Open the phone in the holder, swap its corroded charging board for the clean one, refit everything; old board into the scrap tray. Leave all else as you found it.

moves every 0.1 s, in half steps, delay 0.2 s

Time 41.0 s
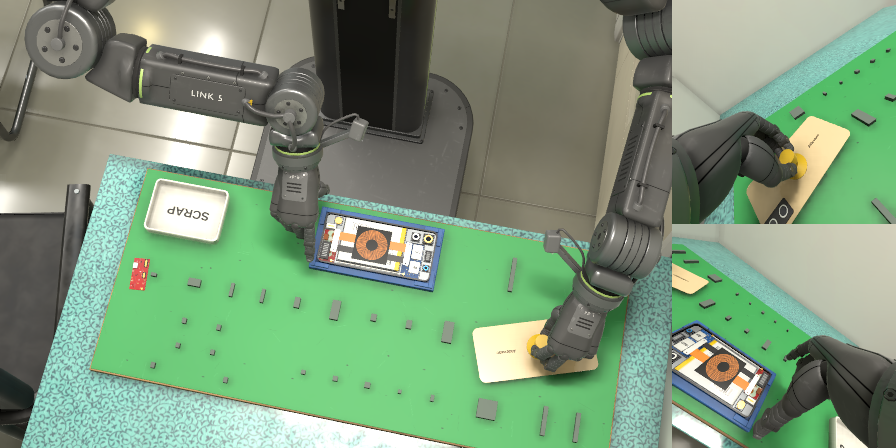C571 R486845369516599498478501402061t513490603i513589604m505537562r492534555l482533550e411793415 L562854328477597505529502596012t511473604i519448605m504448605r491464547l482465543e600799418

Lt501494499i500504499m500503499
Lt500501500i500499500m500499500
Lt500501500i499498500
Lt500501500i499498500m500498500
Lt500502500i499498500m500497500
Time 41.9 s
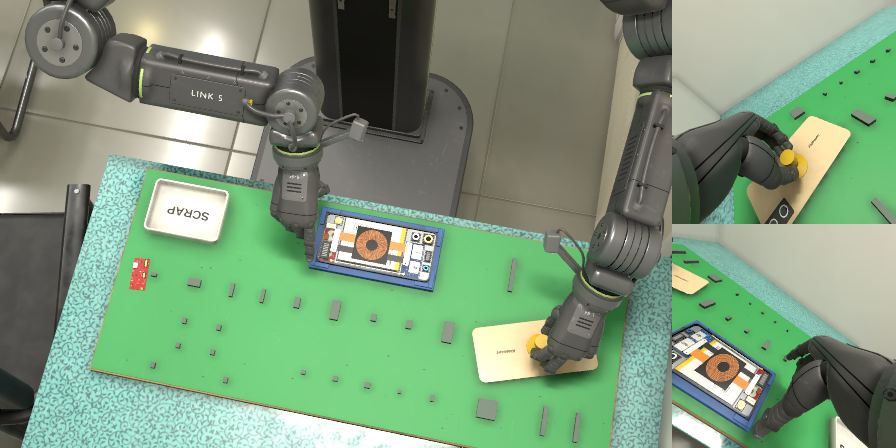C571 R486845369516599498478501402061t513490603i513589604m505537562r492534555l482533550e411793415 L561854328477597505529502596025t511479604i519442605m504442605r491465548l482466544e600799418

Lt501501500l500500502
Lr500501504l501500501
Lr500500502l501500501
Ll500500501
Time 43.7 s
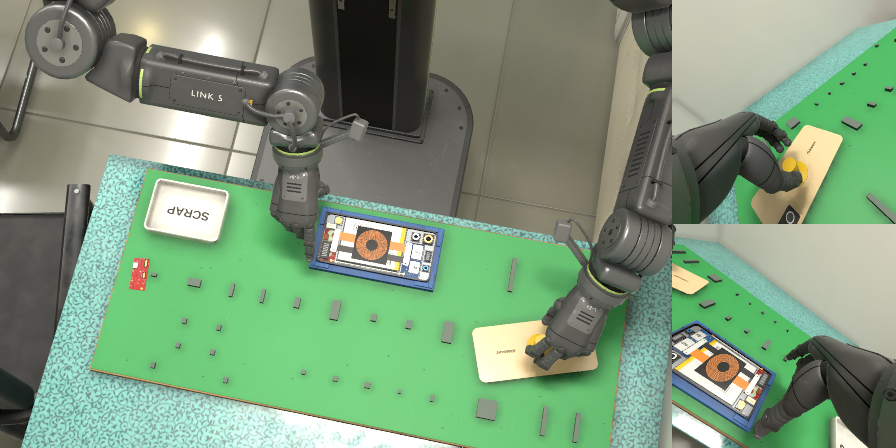C571 R486845369516599498478501402061t513490603i513589604m505537562r492534555l482533550e411793415 L559847330474597504546508589034t512484604i520438606m505437605r492466555l482467550e604796419

L439492555486546509500
L439494555486546509500
L439494555486544509500
L439494555486544509500
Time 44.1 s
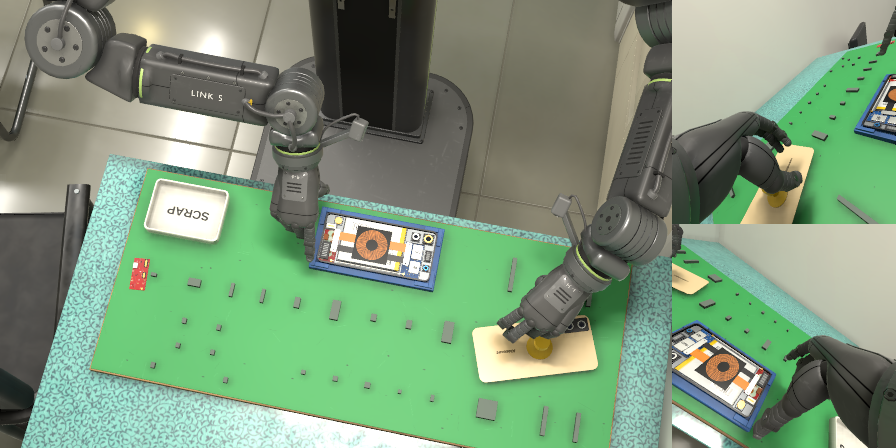C571 R486845369516599498478501402061t513490603i513589604m505537562r492534555l482533550e411793415 L550845338471596503567518572034t512484604i520438606m505437605r492466555l482467550e604797421

L439494555486544509500
L439494555486546509500
L439494555486546507500
L441494554486544507500
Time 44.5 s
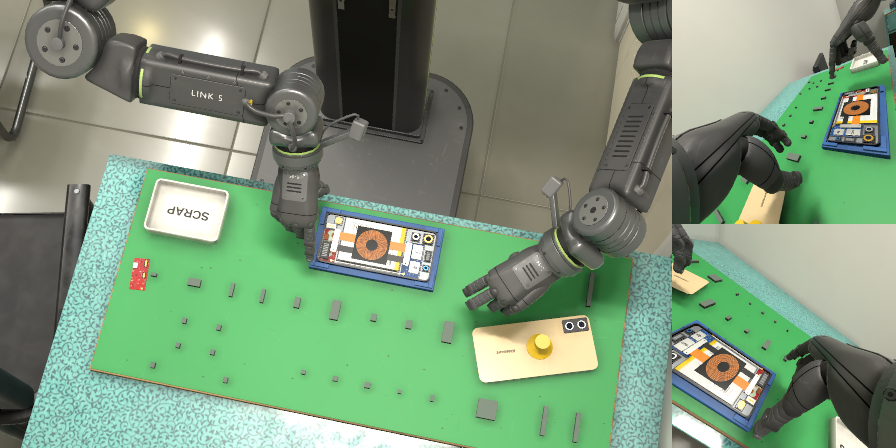C571 R486845369516599498478501402061t513490603i513589604m505537562r492534555l482533550e411793415 L540845347467594504582527551034t512484604i520438606m505437605r492466555l482467550e602800423

L439494555486544507500
L442494551488542509500
L449494547488538509500
L460496536491530505500
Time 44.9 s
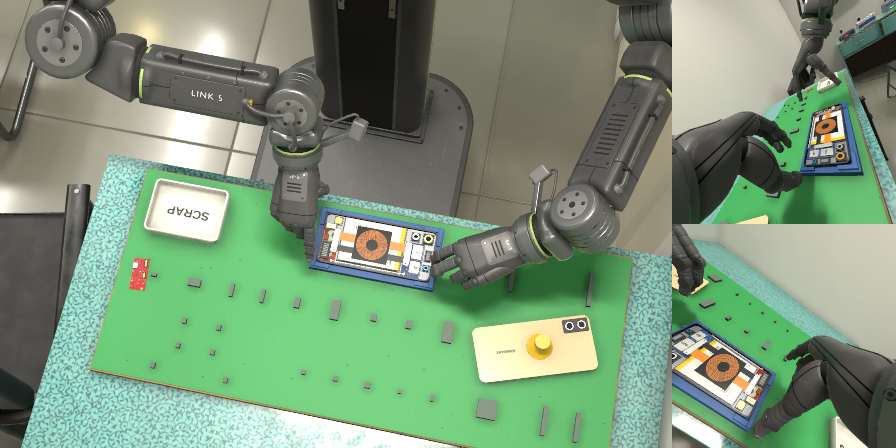C571 R486845369516599498478501402061t513490603i513589604m505537562r492534555l482533550e411793415 L531844355464593505590533529034t512484604i520438606m505437605r492466555l482467550e600802423

hold
hold
L497498503
L499498503
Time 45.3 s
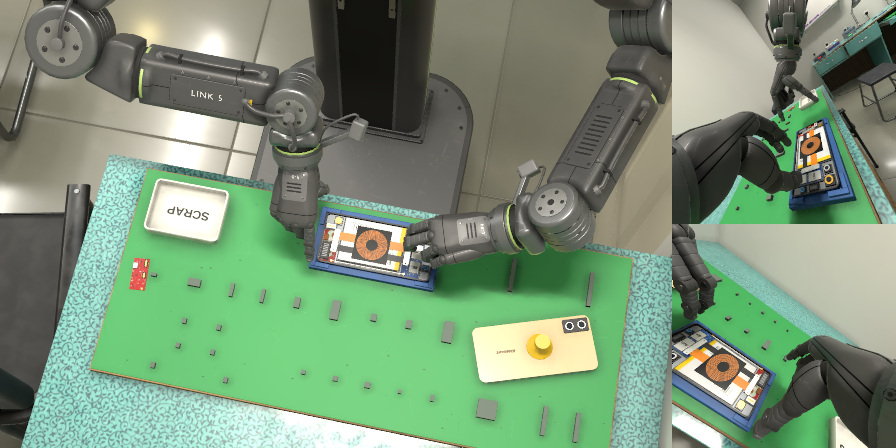C571 R486845369516599498478501402061t513490603i513589604m505537562r492534555l482533550e411793415 L523843361462592506592537509034t512484604i520438606m505437605r492466555l482467550e597804422

hold
Li500499500
Lt513496501i500492500m500496501r500500501
Lt534478494i501473496m500482503r500500514l500502504
Lt544459481i502454486m500454496r497478540l497495524
Lt532446467i502455480m499443483r494435539l490466537
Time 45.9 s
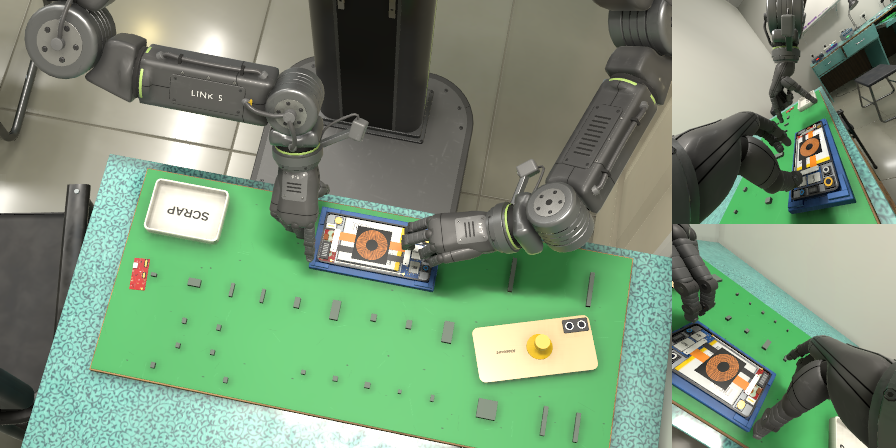C571 R486845369516599498478501402061t513490603i513589604m505537562r492534555l482533550e411793415 L523843361462592507592537509036t519483605i520433606m505435606r492466556l482467550e597804422

Lt503445461i501468479m499455479r494418515l480437522
Li500486487r497435491l484438501
Lt490485490i500497497m499496496l496460486
Lt496500502i498506506m499507506r500490491l501489493
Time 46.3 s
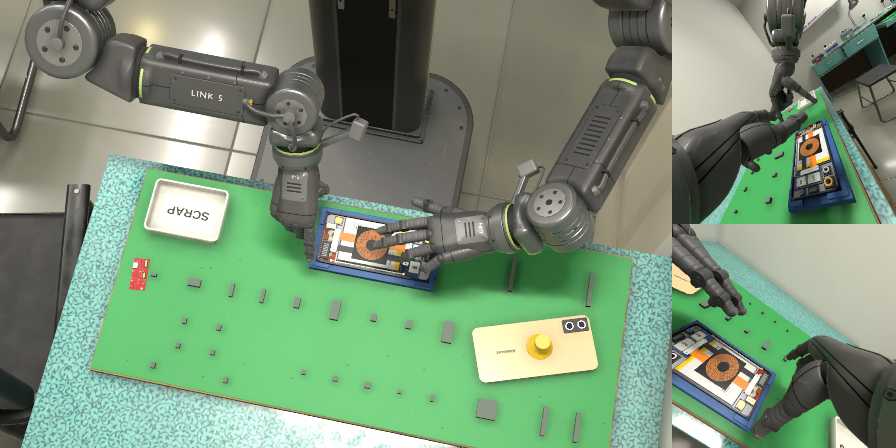C571 R486845369516599498478501402061t513490603i513589604m505537562r492534555l482533550e411793415 L523843361462592507592537509030t559423568i522383585m504377591r486399597l467425588e597804422

Lt497512509i493532521m499541518r500514509l502502501
Lt490524511i491558523m500576501r503559511l505530512
Lt480534507i495566514m502576473r506581484l512559498
Lt474536497m502549457r506565462l514559474
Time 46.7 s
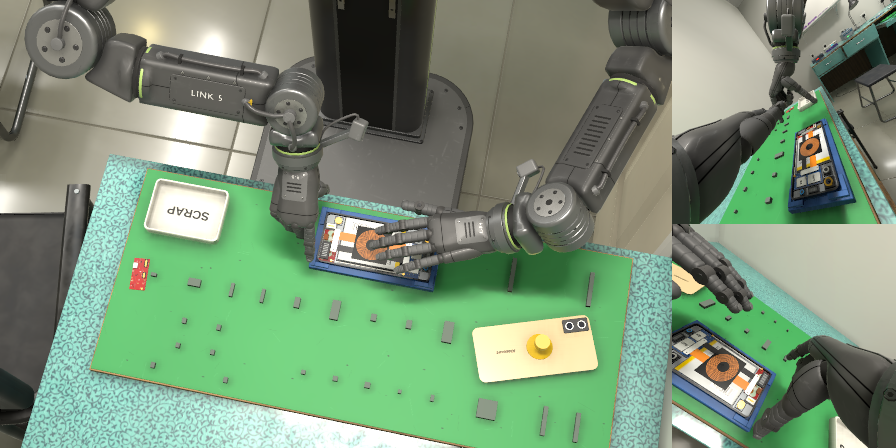C571 R486845369516599498478501402061t513490603i513589604m505537562r492534555l482533550e411793415 L523843361462592507592537509009t548420570i517398597m503398603r486390592l467404578e597804422

Lt480526494i501524497r504528459l506537466
Lt487516495i500506499l503511476
Lt494506497i500501500l503500490
R503502501t500502501i500493502 L497502503t497503498i500503499r500500497
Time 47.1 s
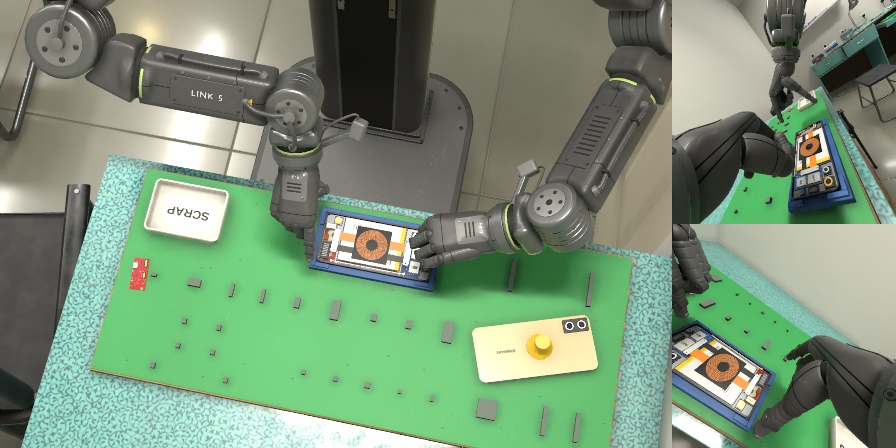C571 R486845369516599498478501402061t513490603i513589604m505537562r492534555l482533550e411793415 L523843361462592507592537509000t523458570i514455606m505463564r492466560l480468557e597804422

R520512497t500507501i500487495 L483518506t498502499i500505499l501499497
R542524493t500510498i500485491 L467536510
R562534488t500512494i500488486 L454552513500502500500
R568540487500502500500i500498494e572522482 L454560513
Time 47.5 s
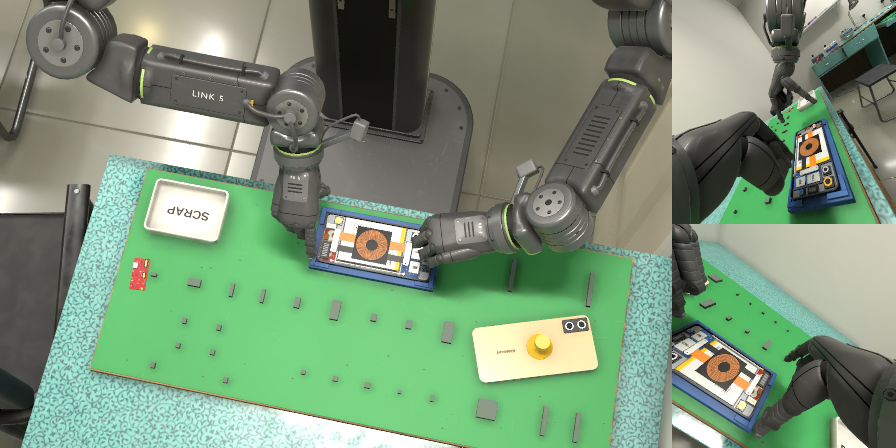C571 R488846369516599498478501402052t513493604i513578604m505537562r492534555l482533550e414794414 L522845362462592507592537509000t518462567i514458605m505464563r492466555l481467551e595805422

R554542490i500498495 L466560511
R537538495t501499492 L479552508
R517526500t499500489 L491532504
Rt499502493
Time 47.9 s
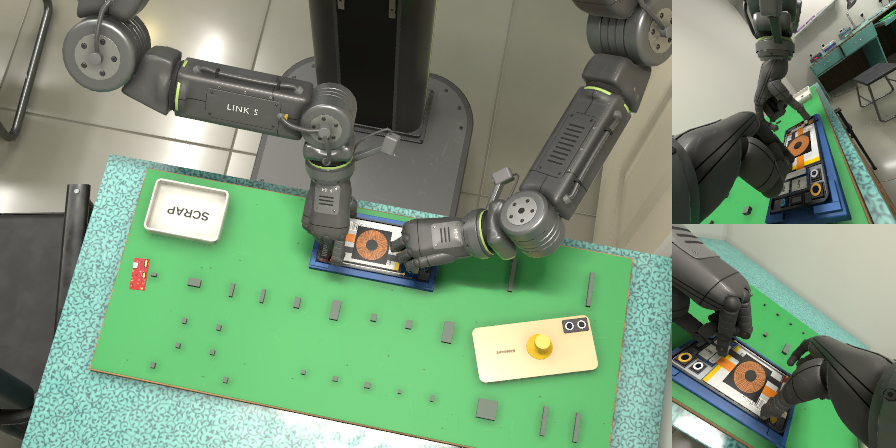C571 R498853366515599498477501403035t514506602i513571593m505537562r492534555l482533550e425798412 L515855363462592507592538508000t517463567i515461604m505464563r492466555l481467550e589810422

Rt500503494 L497510503
R497500499t500502501i500497500
Rt500508500i501492498m500500498r500500498l500500498
Rt500501498i500501500m500500501r499500500l501500500
